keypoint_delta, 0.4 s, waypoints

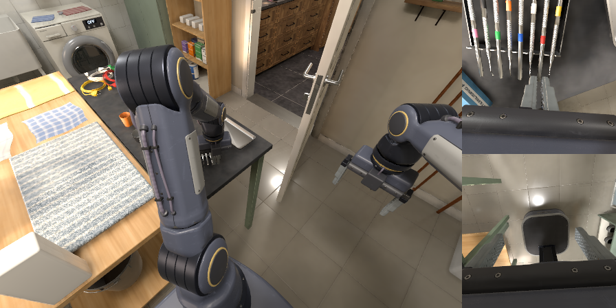R 317 457 273, 0 100 0, 69 0 -72, 110. L -57 613 509, 0 100 0, 97 0 23, 6. Camera 1514, 0 75 66, 100 0 0

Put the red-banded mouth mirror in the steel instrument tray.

R500500499500500501500501501 L500509500505500500497499498
